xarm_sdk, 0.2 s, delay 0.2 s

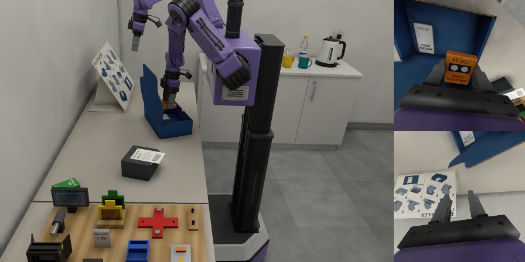R 471 -166 363, 20 -5 -98, -6 100 -7, 40. L 314 -12 149, 13 5 -99, -32 95 0, 59. Base. Camera 317 1445 793, -9 -88 -47, -100 7 6
right.set_servo_cartesian([470.6, -166.1, 362.6, -176.1, 11.4, -176.0])
right.set_gripper_position(364)
left.set_servo_cartesian([313.7, -12.0, 148.8, 179.8, 7.9, -161.2])
left.set_gripper_position(534)
base.move(0.0, 0.0, 0.0)

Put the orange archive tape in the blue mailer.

right.set_servo_cartesian([470.4, -165.8, 362.7, -176.1, 11.4, -176.0])
left.set_servo_cartesian([318.3, -11.8, 115.5, 179.8, 8.0, -160.1])
left.set_gripper_position(480)
